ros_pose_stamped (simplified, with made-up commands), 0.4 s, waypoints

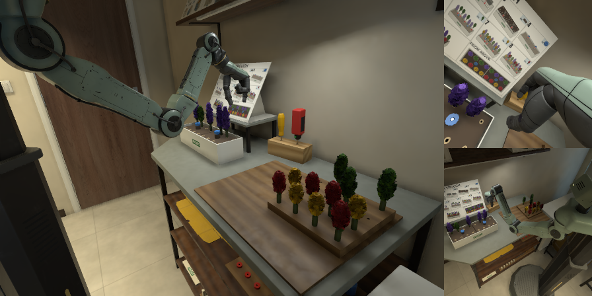R 652 -350 273, -6 -7 -100, 73 -68 0, 33, tips 19 20 149, 20 92 150, 8 52 89, -13 48 80. Base. Camera -368 -574 446, 89 27 -35, 26 -96 -8
pose: {position: {x: 0.6522, y: -0.3505, z: 0.2731}, orientation: {x: 0.915, y: 0.400, z: -0.039, w: 0.019}}
gripper: {position: 0.0326}
thumb: {thumb_x: 0.0195, thumb_y: 0.0203, thumb_z: 0.1486}
index: {index_x: 0.0197, index_y: 0.0919, index_z: 0.1502}
middle: {middle_x: 0.0079, middle_y: 0.0521, middle_z: 0.0891}
ring: {ring_x: -0.0133, ring_y: 0.0482, ring_z: 0.0797}
base: {forward: 0.0000, left: 0.0000, turn_left: 0.000}

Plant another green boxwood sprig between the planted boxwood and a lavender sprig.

pose: {position: {x: 0.5632, y: -0.4600, z: 0.2470}, orientation: {x: 0.914, y: 0.400, z: -0.056, w: 0.026}}
gripper: {position: 0.0331}
thumb: {thumb_x: 0.0201, thumb_y: 0.0204, thumb_z: 0.1486}
index: {index_x: 0.0197, index_y: 0.0918, index_z: 0.1502}
middle: {middle_x: 0.0079, middle_y: 0.0522, middle_z: 0.0893}
ring: {ring_x: -0.0133, ring_y: 0.0482, ring_z: 0.0798}
base: {forward: -0.0001, left: 0.0000, turn_left: 0.000}
